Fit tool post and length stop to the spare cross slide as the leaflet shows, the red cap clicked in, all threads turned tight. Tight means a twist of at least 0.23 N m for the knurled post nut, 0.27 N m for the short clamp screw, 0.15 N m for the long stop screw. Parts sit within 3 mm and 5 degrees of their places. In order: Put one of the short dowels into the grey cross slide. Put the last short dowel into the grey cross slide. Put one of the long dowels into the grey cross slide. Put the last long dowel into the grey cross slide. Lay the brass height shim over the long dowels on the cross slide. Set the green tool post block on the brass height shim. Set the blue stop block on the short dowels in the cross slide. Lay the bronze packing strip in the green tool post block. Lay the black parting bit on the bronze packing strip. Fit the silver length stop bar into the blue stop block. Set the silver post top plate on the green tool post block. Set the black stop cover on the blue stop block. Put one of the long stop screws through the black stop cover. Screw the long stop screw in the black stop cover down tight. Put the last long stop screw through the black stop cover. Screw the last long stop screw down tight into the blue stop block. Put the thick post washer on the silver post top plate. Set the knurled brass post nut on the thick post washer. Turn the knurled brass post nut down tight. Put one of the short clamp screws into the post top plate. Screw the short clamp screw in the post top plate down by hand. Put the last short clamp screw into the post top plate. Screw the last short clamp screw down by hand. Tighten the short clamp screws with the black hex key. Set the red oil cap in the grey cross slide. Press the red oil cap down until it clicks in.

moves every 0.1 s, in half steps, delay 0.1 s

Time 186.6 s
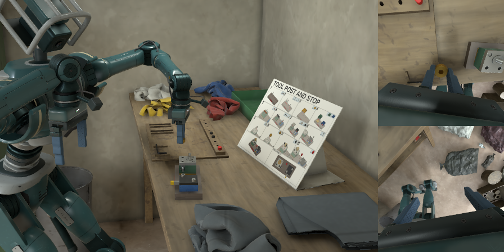C519 R429616538500600500476500403110e370591501 L495658670499600501490501400028e463590740

L521466400498436498500
L523468399498436498500e541470413
L521480410500442500500
L517494425500452500500
L510510448498466498500
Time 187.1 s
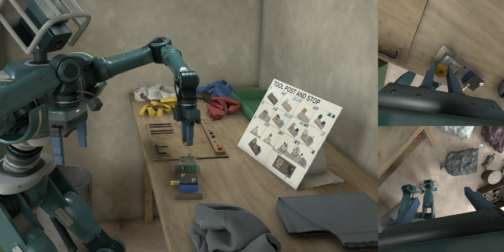C519 R429617538500600500476500403110e370591501 L500651644499600501545501411028e476583716

L506520475498482498500
L503520491500494500500
hold
hold
hold
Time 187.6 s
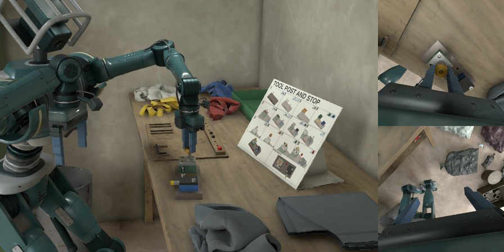C519 R429617538500600500476500403110e370591501 L501655639499600500555500417028e478585709

hold
L502502500
L502506500
L500510500
L500510500
L500512500
L500512500
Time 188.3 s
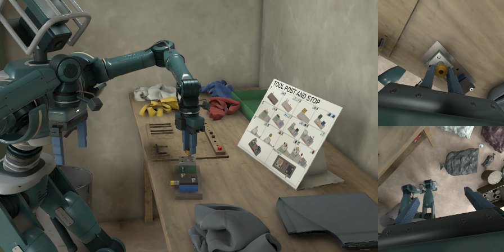C519 R429617538500600500476500403110e370591501 L501656639500600500555500417028e479585709

L500512500
L500510500
L498506500
hold
hold
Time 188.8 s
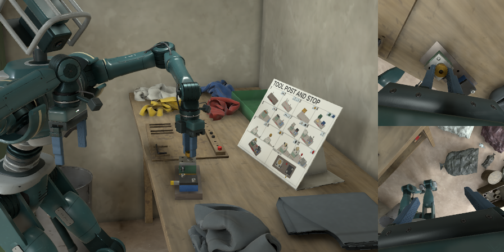C519 R429617538500600500476500403110e370591501 L502659639500600500555500417028e479587709

L498506500500548500500
L498506500500598500500
L498506502500618500500
L498506502500620502500e501510504
L498506502502620502500
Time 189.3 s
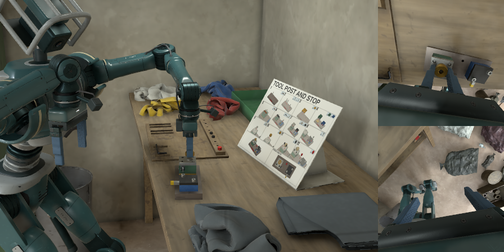C519 R429617538500600500476500403110e370591501 L502659639500600500491500400028e479588710

L498506502502622500500
L498506502500622500500
L500506502502612502500e500506502
L500506502502574502500
hold
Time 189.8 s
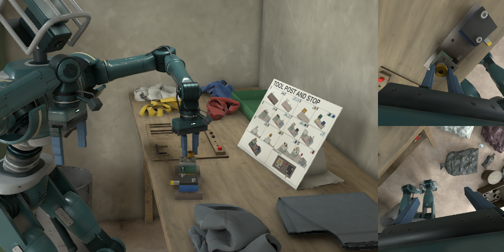C519 R429617538500600500476500403110e370591501 L502659639500600500409500458028e479590710

hold
hold
L498506502500502500510
L498506502500502500507
L500502502
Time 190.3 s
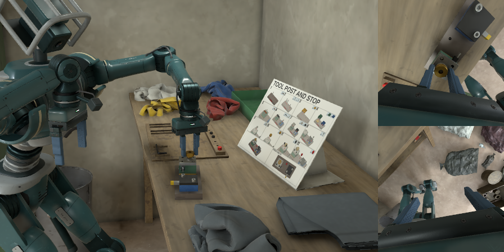C519 R429617538500600500476500403110e370591501 L501659639499600500407499463037e479591710

hold
L500490500
L500476500
L500472500
L500484500
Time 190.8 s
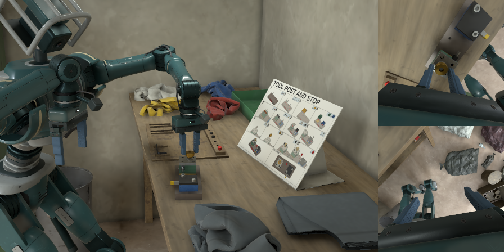C519 R429617538500600500476500403110e370591501 L502656640500600500407500463035e479590711

hold
hold
L496502511500450500465
L489502522500402500500
L483500535500384500500e486484530
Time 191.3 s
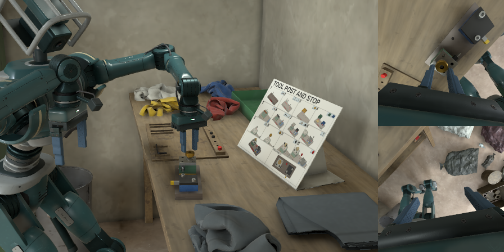C519 R429617538500600500476500403110e370591501 L501655641500600500419500442026e479589711

L482504539500392500500
L490516526500430500500
L499528508
L507522491
L514508484500500500500
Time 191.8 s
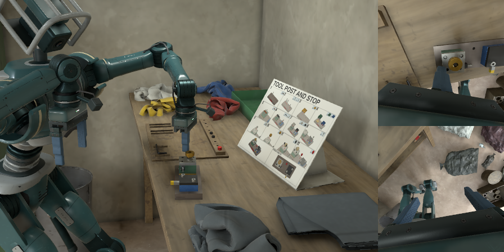C519 R429617538500600500476500403110e370591501 L498659647499600500469500405000e476588718

L539500480
L558500479
L541500488
L503498506
L467498519
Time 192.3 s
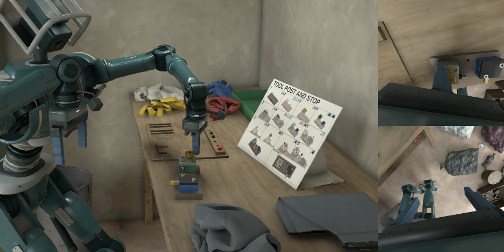C519 R429617538500600500476500403110e370591501 L507660644499600500469500405000e479590711

L450500518
L464502505
L493500491
L532500481
L556500479
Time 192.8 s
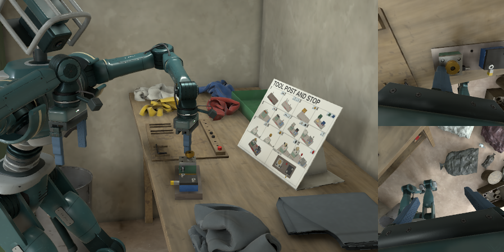C519 R429616538500600500476500403110e370591501 L500659646499600501469501405000e477589716

L541500488
L505500505
L468500519e489488524
L450500518e486486530
L464500503e494494513
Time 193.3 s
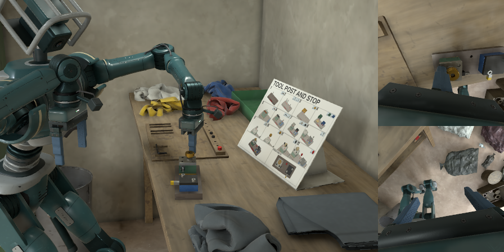C519 R429617538500600500476500403110e370591501 L503660646500600500469500405000e478589714

L493500491e503502493
L532500481e510504474
L556500479
L543500487
L505500505
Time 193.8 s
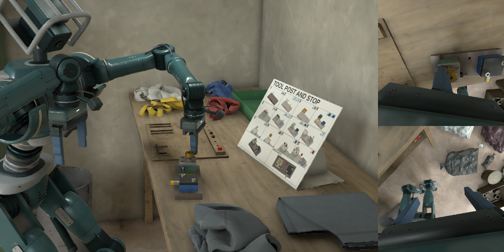C519 R429617538500600500476500403110e370591501 L507660644499600501469500405000e478589712

L468500519
L450500518
L464500503
L493500491
L532500481
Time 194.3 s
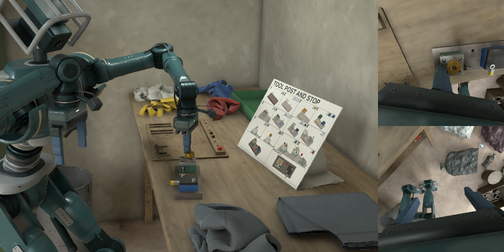C519 R429617538500600500476500403110e370591501 L499660646500600500469500405000e477589716

L556500479
L541500488
L505500505
L468500519
L450500518
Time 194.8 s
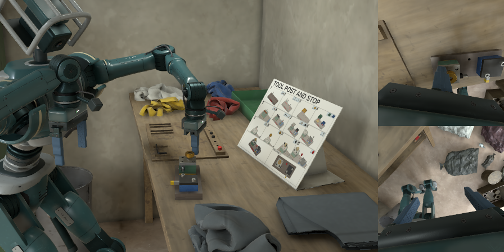C519 R429617538500600500476500403110e370591501 L505660645499600500469500405000e478590713

L464500503
L495500491
L532500481
L556500479e513500464
L539500488
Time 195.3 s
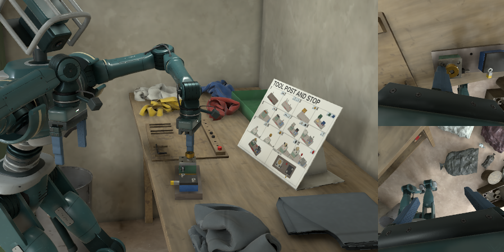C519 R429616538500600500476500403110e370591501 L504660645499600501469501405000e478590714

L509500505
hold
L499500506
hold
hold
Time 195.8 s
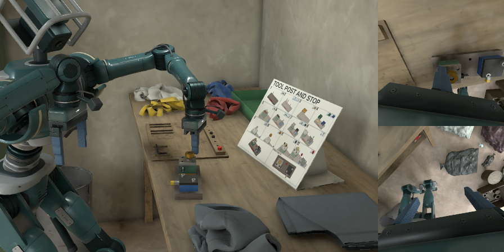C519 R429617538500600500476500403110e370591501 L506660645499600500469500405000e478589713

L473500508
L451500511
L462498506
L493498493
L532500481
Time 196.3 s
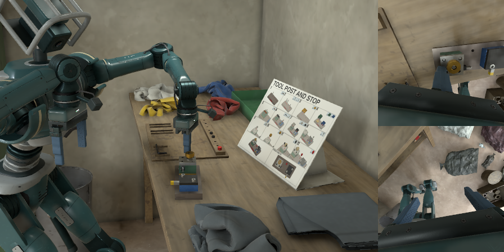C519 R429616538500600500476500403110e370591501 L500659646500600500469500405000e477589716

L556500479
L541500488
L505500507
L467500521
L450500518
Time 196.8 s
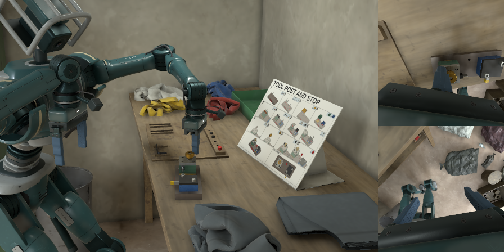C519 R429617538500600500476500403110e370591501 L506659645499600500469500405000e478590713

L464502503
L493500491
L532500481
L556500479e513500464
L541500488
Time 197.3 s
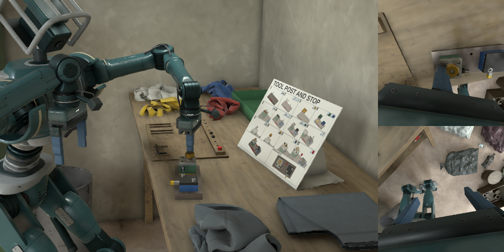C519 R429616538500600500476500403110e370591501 L504659645499600501469500405000e478589714

L505500507
L468500519
L450500518
L464500503
L493500491
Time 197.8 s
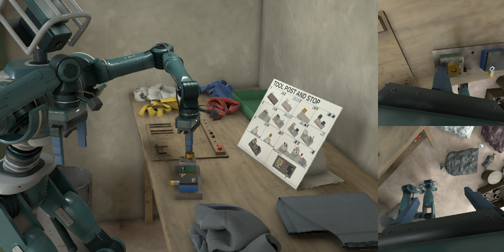C519 R429617538500600500476500403110e370591501 L500659647500600500469500405000e477589716

L533500481
L558500481
L541500490
L503500508
L467500519
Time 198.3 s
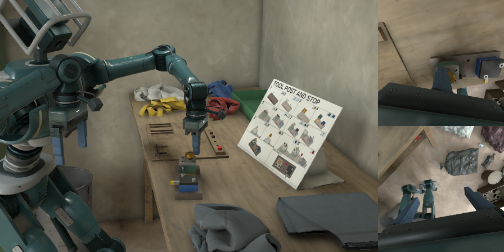C519 R429617538500600500476500403110e370591501 L507659644499600500469500405000e479590712

L450500516
L464500503
L495500491
L532500483e510496472
L556500481
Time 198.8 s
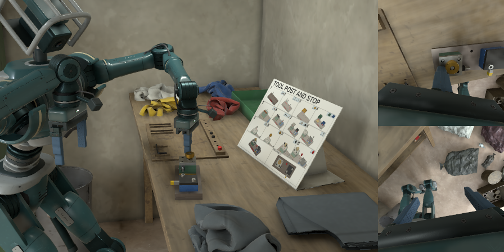C519 R429616538500600500476500403110e370591501 L501659645499600501469500405000e477589716

L541500490
L505500505
L468500519
L450500518
L462500504
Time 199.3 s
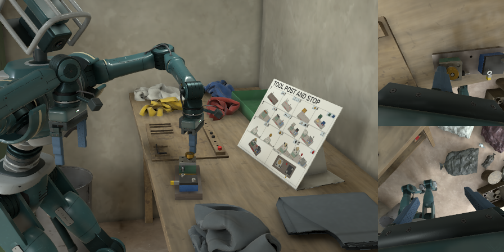C519 R429617538500600500476500403110e370591501 L503659646499600500469500405000e478589714

L493500491
L533500481
L558500481
L541500490
L505500505
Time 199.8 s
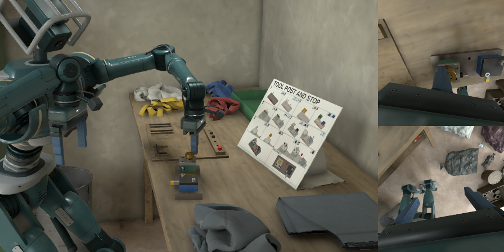C519 R429617538500600500476500403110e370591501 L507659644499600500469500405000e478589712

L474500516
L464500514
L476500502
L497500490
L524500484
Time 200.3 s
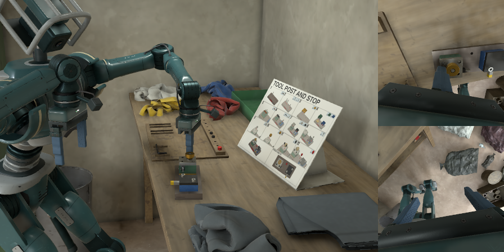C519 R429617538500600500476500403110e370591501 L502659645500600500469500405000e477589715

L542502483
L529500494
L505500507e497496507
L494500513e495490509
L497500505e497496507
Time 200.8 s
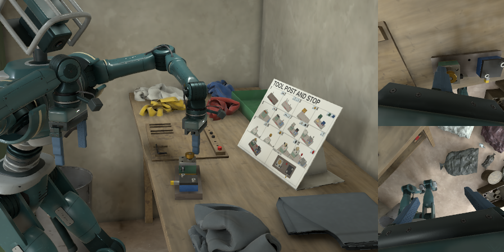C519 R429617538500600500476500403110e370591501 L507659645499600500469500405000e478590712

hold
hold
L481500505
L465500507
L474500500
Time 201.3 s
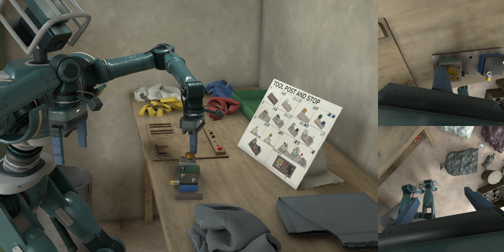C519 R429617538500600500476500403110e370591501 L504659646499600500469500405000e478589714

L497500490
L526500484
L544500481
L529500492
L501500506
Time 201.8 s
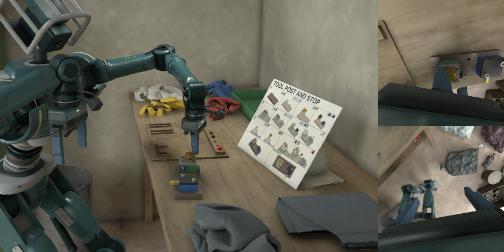C519 R429617538500600500476500403110e370591501 L507659643499600500469500405000e479589712

L474500518
L464500514
L474500500
L497500490
L526500484
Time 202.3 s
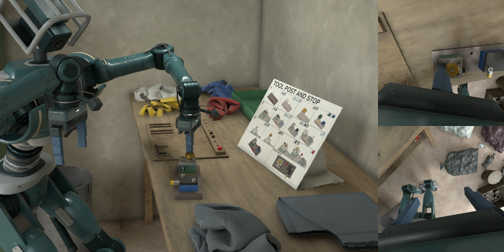C519 R429617538500600500476500403110e370591501 L502659645500600500469500405000e477589715

L544500481
L533496491
L512492502
L494484503500496500500
L485478496500490500500
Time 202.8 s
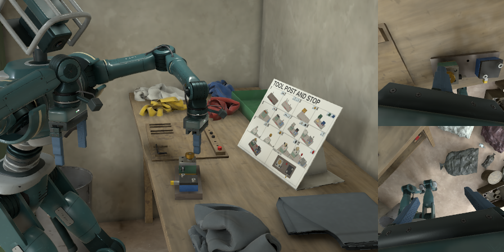C519 R429617538500600500476500403110e370591501 L508658644499600500469500405000e479590712

L487486494e496482501
Le498490500
L500500500
hold
L498500498500500500535
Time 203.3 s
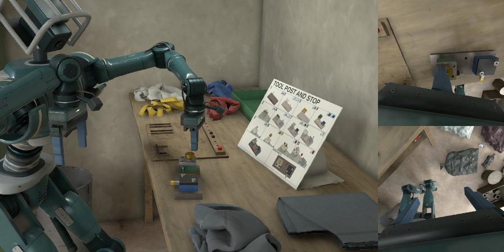C519 R429617538500600500476500403110e370591501 L506656643499600500473500404000e478587712

L485500484
L473502472
L479502479
hold
L500504500
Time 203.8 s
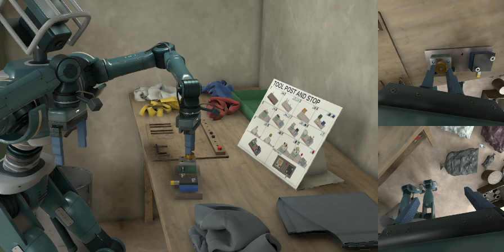C519 R429617538500600500476500403110e370591501 L502656639499600500473500404032e479587709

L500510500
L500514500
L500516500
hold
L500504500
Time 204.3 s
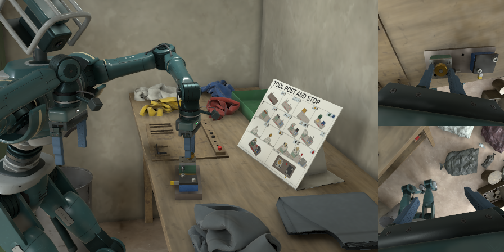C519 R429617538500600500476500403110e370591501 L502659639499600500473500404035e479588709

hold
hold
L500500500500500500465
hold
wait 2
L500500500500514500500
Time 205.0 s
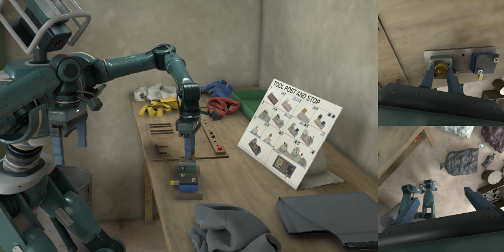C519 R429617538500600500476500403110e370591501 L502659639499600500473500404029e479588709

L500500500500538500500
L500500500500540500500
L500500500500522500500
hold
hold
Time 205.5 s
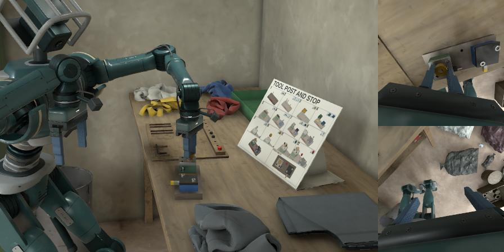C519 R429617538500600500476500403110e370591501 L502659639500600500453500412029e479589709

L500500500500548500500
L500500500500596500500
L500500500500612500500e500506502
L500500500500606500500
L500500500500566500500
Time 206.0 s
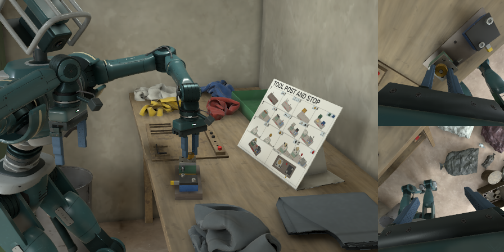C519 R429617538500600500476500403110e370591501 L502659639500600500413500451029e479590710

L500500500500524500500
hold
hold
L500500500500548500500
L500500500500596500500
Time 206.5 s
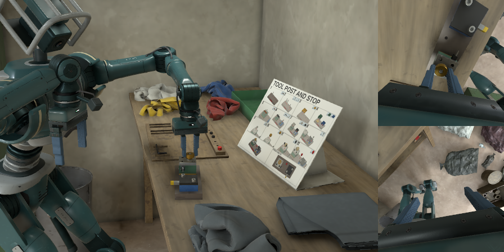C519 R429617538500600500476500403110e370591501 L502659639500600500402500478029e479591710

L500500500500612500500e500500500
L500498500502606500500
L500498500502568500500
L500500498500526500500
hold
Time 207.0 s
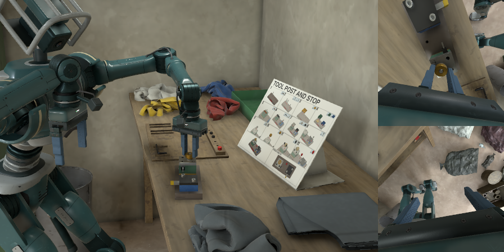C519 R429617538500600500476500403110e370591501 L502659639500600500418499557029e480592710

hold
L500500500500548500500
L500500500500596500500
L500500500500614500500
L500500500500610500500
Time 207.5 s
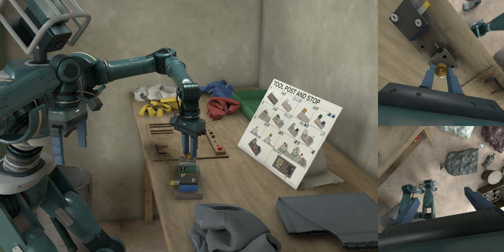C519 R429617538500600500476500403110e370591501 L502659639500600500443500582029e480593710

L500500500500572500500
hold
hold
hold
L500500500500552500500
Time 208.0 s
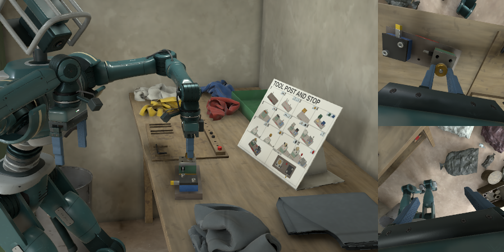C519 R429617538500600500476500403110e370591501 L502659639500600500490500600028e480594710

L500500500500600500500e500500500
L500500500500618500500
L500500500502608500500
L500500500502570500500
L500500500500528500500
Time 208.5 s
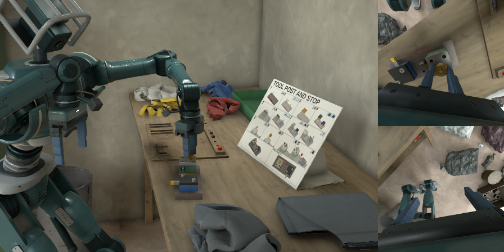C519 R429617538500600500476500403110e370591501 L502659639500600500561500580030e480595711

hold
hold
L500500500500452500510
L500500500500402500507e500492498
L500500500500380500500
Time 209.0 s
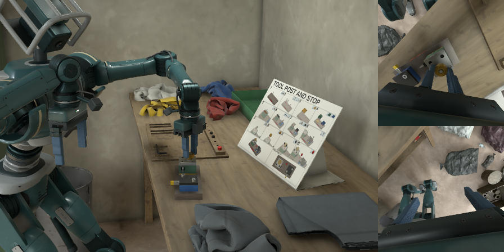C519 R429617538500600500476500403110e370591501 L502659639500600500560500580032e480595710

L500500500500380500500
L500500500498380500500e500494498
L500500500498380500500
L500498500500378500500
L500500500500382500500e500492498
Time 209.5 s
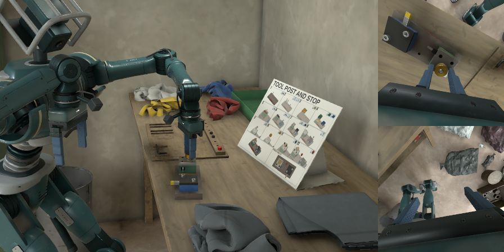C519 R429617538500600500476500403110e370591501 L502659639499600500454500589036e480593710

L500500500500380500500
L500500500500380500500
L500500500500380498500
L500500500500380498500e498488500
L500500500500382500500
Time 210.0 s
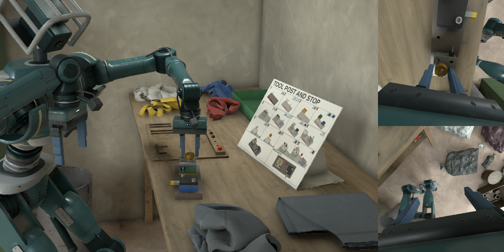C519 R429617538500600500476500403110e370591501 L502659639500600500400500498036e480592710

L500500498498380500500
L500500500500378500500e499490496
L500500502500380500500
L500500500500380500500
L500500500500388500500
